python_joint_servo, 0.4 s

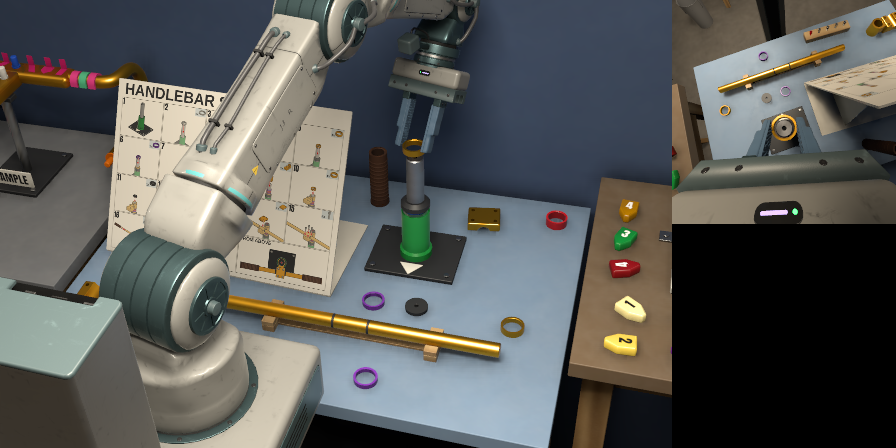R joints 12 59 -3 57 2 96 -1, 603 -135 1012, -51 12 -85, 24 97 -1, 34. Torso joints 607. Base. Camera -603 -460 1860, 73 28 -63, 31 -95 -6
arm.servo_j([0.214, 1.028, -0.060, 0.996, 0.037, 1.670, -0.018])
arm.gripper.move(0.034)
torso.move(0.607)
base.move(0.000, 0.000, 0.000)

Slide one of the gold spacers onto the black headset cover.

arm.servo_j([0.215, 1.056, -0.059, 0.993, 0.037, 1.646, -0.019])
arm.gripper.move(0.000)
